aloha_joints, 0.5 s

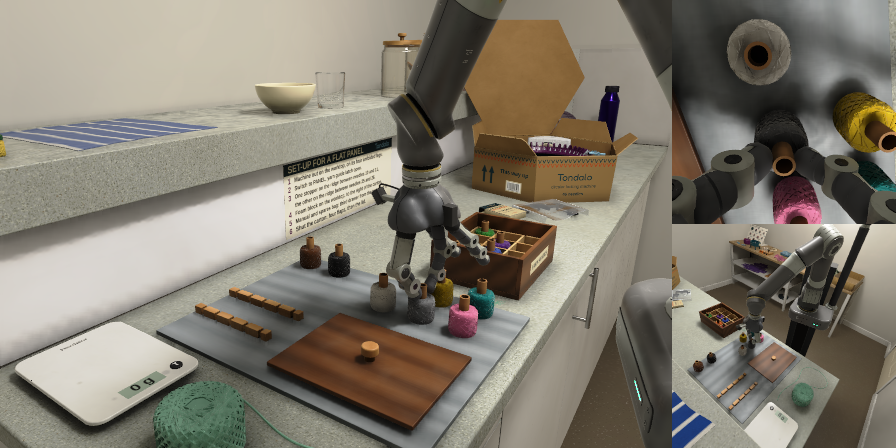R joints -15 27 -49 125 13 46 58, 427 -222 75, -4 -7 -100, -50 -86 8, 14, tips 0 -20 176, 30 122 160, 0 17 179, -30 124 157. Torso joints 804. Base. Camera 285 567 442, 33 -89 -31, -94 -35 -1
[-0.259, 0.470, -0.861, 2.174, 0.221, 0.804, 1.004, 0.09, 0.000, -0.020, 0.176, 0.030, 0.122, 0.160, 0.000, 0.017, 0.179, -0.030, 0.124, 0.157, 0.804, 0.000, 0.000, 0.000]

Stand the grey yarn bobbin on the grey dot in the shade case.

[-0.306, 0.422, -0.911, 2.162, 0.148, 0.863, 1.031, 0.00, 0.000, -0.014, 0.174, 0.030, 0.118, 0.163, 0.000, 0.009, 0.176, -0.030, 0.116, 0.164, 0.804, 0.000, 0.000, 0.000]
